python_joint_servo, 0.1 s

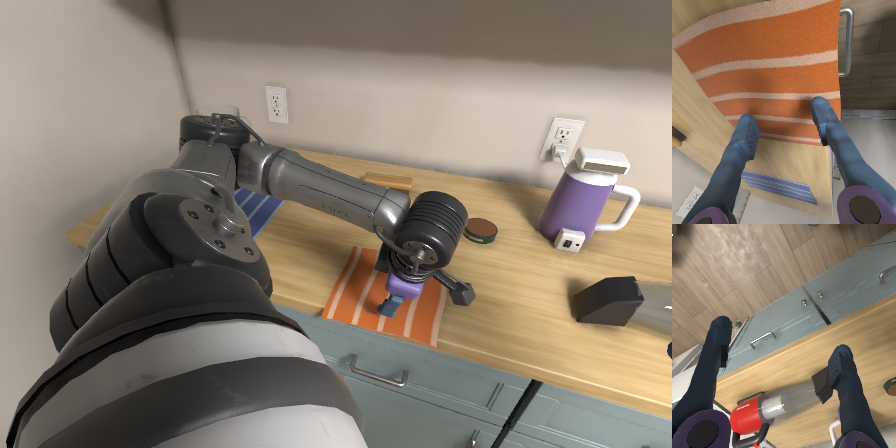R joints 97 2 -82 83 -83 99 -98, 442 56 1106, 0 0 -100, 0 100 0, 100. L joints 43 77 -59 134 -126 101 11, 339 408 937, 10 39 -92, -66 -67 -35, 55. Torso joints 281. Camera 77 78 1385, 34 72 -60, 90 -43 0
right.servo_j([1.701, 0.041, -1.436, 1.452, -1.457, 1.724, -1.712])
right.gripper.move(0.100)
left.servo_j([0.750, 1.339, -1.032, 2.339, -2.194, 1.769, 0.200])
left.gripper.move(0.055)
torso.move(0.281)

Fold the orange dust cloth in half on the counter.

left.servo_j([0.745, 1.308, -1.047, 2.354, -2.234, 1.816, 0.234])
